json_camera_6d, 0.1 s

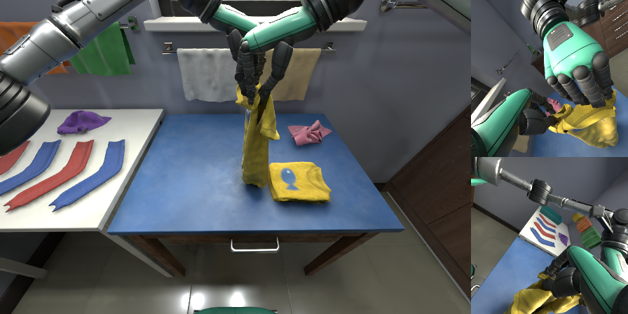R 35 -113 316, -14 69 71, -98 -20 -1, 0, tips 14 36 125, 21 50 125, 4 52 126, -12 47 122, -27 49 110. L 33 -193 398, 16 68 72, -98 21 2, 0, tips 17 -47 124, 23 -61 126, 2 -49 125, -12 -48 122, -28 -50 109. Base. Head 0 33. Camera 1219, 0 -70 -71
{"right": {"position": [0.035, -0.113, 0.316], "rotation": [-0.134, 0.699, -0.702, -0.980, -0.196, -0.008], "gripper": 0.000, "thumb": [0.014, 0.036, 0.125], "index": [0.021, 0.050, 0.125], "middle": [0.004, 0.052, 0.126], "ring": [-0.012, 0.047, 0.122], "little": [-0.027, 0.049, 0.110]}, "left": {"position": [0.033, -0.193, 0.398], "rotation": [0.142, 0.705, -0.695, -0.977, 0.213, 0.016], "gripper": 0.000, "thumb": [0.017, -0.047, 0.124], "index": [0.023, -0.061, 0.126], "middle": [0.002, -0.049, 0.125], "ring": [-0.012, -0.048, 0.122], "little": [-0.028, -0.050, 0.109]}, "base": [0.000, 0.000, 0.000], "head": [-0.001, 0.577]}

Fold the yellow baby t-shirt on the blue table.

{"right": {"position": [0.026, -0.103, 0.326], "rotation": [-0.127, 0.704, -0.698, -0.983, -0.183, -0.006], "gripper": 0.000, "thumb": [0.020, 0.076, 0.104], "index": [0.018, 0.028, 0.115], "middle": [0.005, 0.040, 0.120], "ring": [-0.012, 0.047, 0.122], "little": [-0.027, 0.049, 0.110]}, "left": {"position": [0.023, -0.183, 0.409], "rotation": [0.143, 0.705, -0.695, -0.977, 0.214, 0.016], "gripper": 0.000, "thumb": [0.020, -0.080, 0.103], "index": [0.020, -0.039, 0.117], "middle": [0.005, -0.040, 0.120], "ring": [-0.012, -0.049, 0.122], "little": [-0.028, -0.051, 0.109]}, "base": [0.000, 0.000, 0.000], "head": [-0.002, 0.577]}
